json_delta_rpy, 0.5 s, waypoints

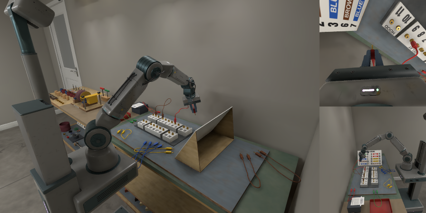R 705 -130 168, 35 -6 -93, -54 80 -25, 12. Base. Camera -260 -674 629, 69 62 -36, 65 -75 -4

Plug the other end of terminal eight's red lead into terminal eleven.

{"arm": {"position": {"x": -54.3, "y": 8.2, "z": -2.4}, "rotation": {"roll": 21.2, "pitch": -14.4, "yaw": -26.9}, "grip": 0.00}}
